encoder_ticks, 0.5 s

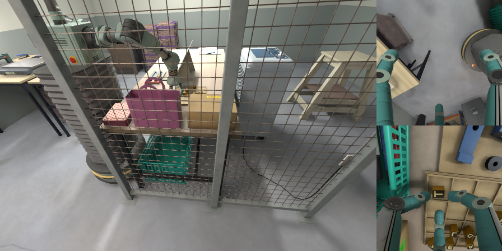R joints 72 128 -113 108 -106 60 161, 35 -633 61, 0 0 -100, 94 -34 0, 35, tips 0 -26 147, 22 13 147, -22 13 146. L joints 91 -15 75 96 -45 -132 56, 467 413 270, 0 0 -100, 0 -100 0, 142, tips 0 82 147, 71 -41 147, -71 -41 147. Torso joints 355. Base. Camera -905 -906 579, 76 16 -63, 17 -98 -5
2864,3505,768,3277,842,2732,3882,35,0,-26,147,22,13,147,-22,13,146,3087,1883,2906,3145,1540,544,2683,142,0,82,147,71,-41,147,-71,-41,147,355,0,0,2048

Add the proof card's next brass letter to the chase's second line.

2873,3497,751,3268,839,2724,3893,35,0,-26,147,22,12,146,-22,13,146,3087,1882,2905,3146,1540,544,2682,142,0,82,147,71,-41,147,-71,-41,147,355,0,0,2048
